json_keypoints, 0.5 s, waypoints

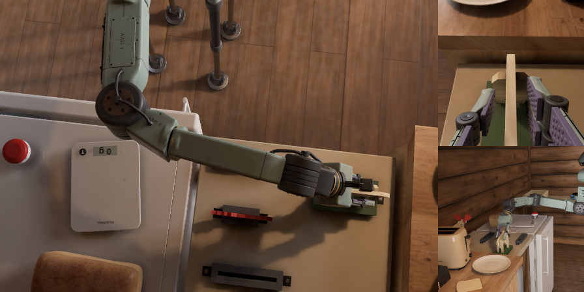R 574 625 116, -12 68 -72, 98 17 0, 31. Base. Camera 722 345 1084, -16 -5 -99, -28 96 -1
{"arm": {"points": [588.2, 542.6, 202.4, 548.5, 620.1, 115.9, 599.2, 629.0, 116.0]}, "base": [0.0, 0.0, 0.000]}

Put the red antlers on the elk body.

{"arm": {"points": [594.9, 513.2, 263.9, 555.3, 590.7, 177.4, 606.0, 599.6, 177.5]}, "base": [-0.2, 0.0, 0.000]}
